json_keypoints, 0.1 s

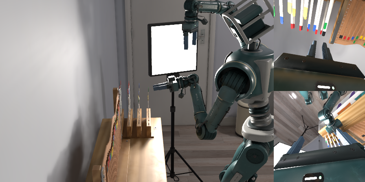R 352 -6 427, 0 0 -100, 0 100 0, 110. L 496 133 206, 86 48 -17, -49 87 0, 21. Base. Camera -302 1728 849, 47 -81 -35, -87 -49 -3
{"right": {"points": [352.3, -6.0, 546.8, 352.4, -70.8, 426.7, 352.5, 59.2, 426.9]}, "left": {"points": [392.3, 75.4, 226.5, 485.8, 150.6, 206.1, 505.5, 115.0, 206.0]}, "base": [0.0, 0.0, 0.000]}

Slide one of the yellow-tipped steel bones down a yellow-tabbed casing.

{"right": {"points": [352.4, -6.0, 547.1, 352.4, -70.8, 427.0, 352.5, 59.2, 427.2]}, "left": {"points": [405.7, 45.6, 184.7, 499.6, 120.3, 164.0, 519.1, 84.6, 164.0]}, "base": [0.1, 0.0, 0.000]}
